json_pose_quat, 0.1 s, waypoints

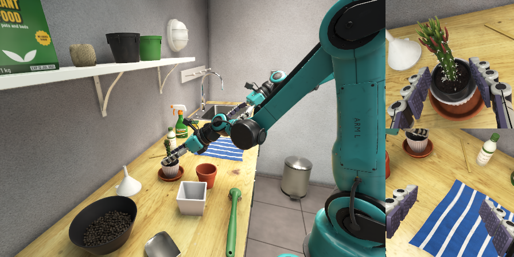R 519 -34 187, 51 60 -62, 76 -65 0, 89. L 596 258 93, 71 39 -58, 47 -88 0, 57. Camera 44 637 470, 69 -63 -37, -69 -73 -5
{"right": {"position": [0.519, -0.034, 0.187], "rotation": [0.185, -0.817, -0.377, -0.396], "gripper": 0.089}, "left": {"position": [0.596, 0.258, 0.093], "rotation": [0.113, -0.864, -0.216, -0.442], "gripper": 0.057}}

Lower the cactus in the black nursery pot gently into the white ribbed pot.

{"right": {"rotation": [0.185, -0.816, -0.378, -0.396]}, "left": {"position": [0.596, 0.258, 0.086], "rotation": [0.112, -0.864, -0.217, -0.440], "gripper": 0.055}}
